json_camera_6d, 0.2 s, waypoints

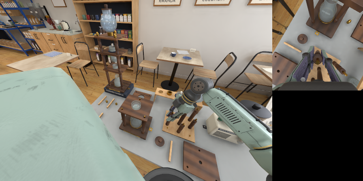R 202 155 540, -33 72 61, -12 -67 73, 20. Base. Head 48 42. Camera 615, 0 -75 -67
{"arm": {"position": [0.202, 0.155, 0.540], "rotation": [-0.937, -0.172, -0.305, -0.115, -0.670, 0.733], "gripper": 0.020}, "base": [0.000, 0.000, 0.000], "head": [0.833, 0.730]}

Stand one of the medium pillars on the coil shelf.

{"arm": {"position": [0.176, 0.114, 0.533], "rotation": [-0.947, -0.177, -0.269, -0.072, -0.697, 0.714], "gripper": 0.014}, "base": [0.000, 0.000, 0.000], "head": [0.830, 0.730]}
